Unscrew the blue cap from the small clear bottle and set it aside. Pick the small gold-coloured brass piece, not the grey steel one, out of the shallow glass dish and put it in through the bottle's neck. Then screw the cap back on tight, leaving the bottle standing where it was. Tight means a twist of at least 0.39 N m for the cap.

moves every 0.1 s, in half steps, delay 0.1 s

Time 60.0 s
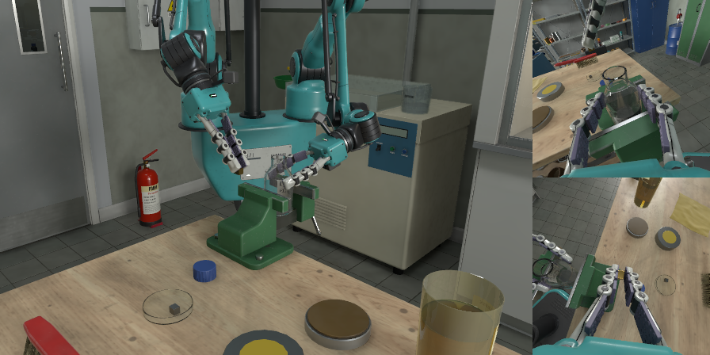C520 R487569479547578459434500425012e454460588 L508590503418534454451500587064e550489580

R585460615500492500500
R585478615500494500500
R574506600500494500500
R560526580
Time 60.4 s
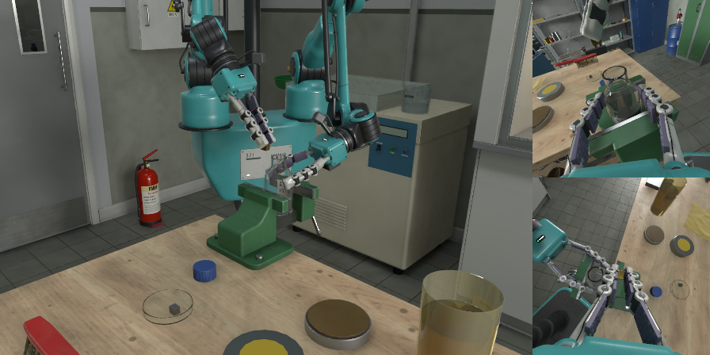C520 R499564495547579460436500423012e455457602 L508590503418534454451500587064e550489580

R537536550
R517534526
R505522511
hold
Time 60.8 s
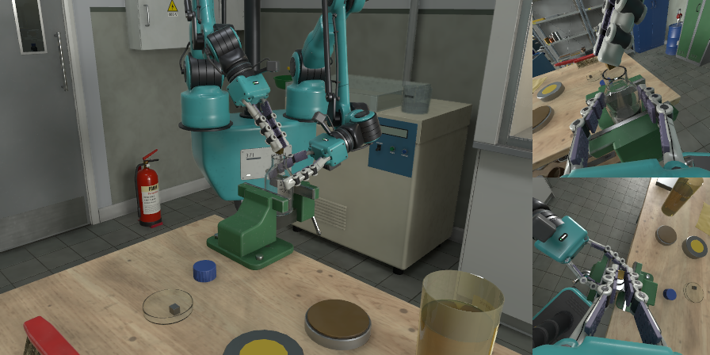C520 R506570503548579461437500422012e456457603 L508590503418534454451500587064e550489580

hold
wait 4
R500498500
hold
hold
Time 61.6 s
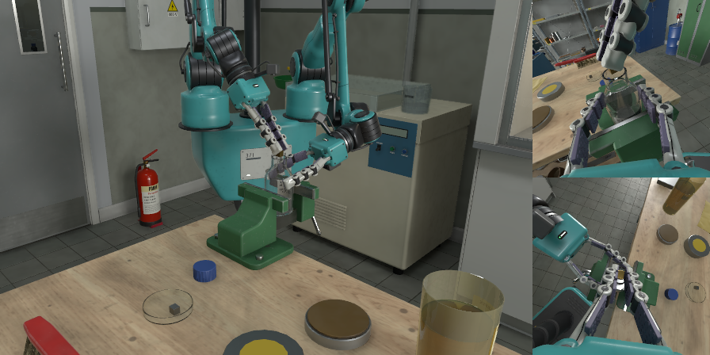C520 R506571503548579461437500422012e456457602 L508590503418534454451500587064e550489580

hold
hold
R500496504500500500513
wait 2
R500496502
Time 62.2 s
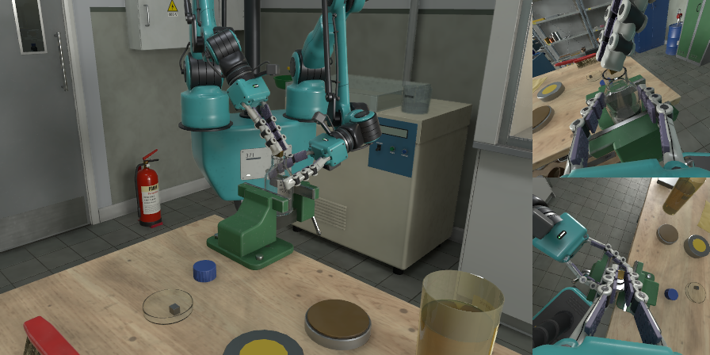C520 R505571503548579461437500422015e456457603 L508590503418534454451500587064e550489580

R500488502
R500478502500498502500
R498468500497492508500
R493462491495484514500
